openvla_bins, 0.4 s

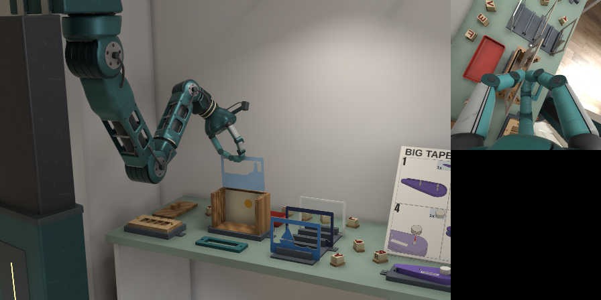R 42 19 1781, 51 85 -8, -48 21 -85, 0, tips 0 -9 152, 5 3 151, -5 3 151. Camera 642, -2 -97 -22

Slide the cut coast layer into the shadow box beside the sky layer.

128 129 128 128 128 130 72 128 128 128 128 128 128 128 128 128
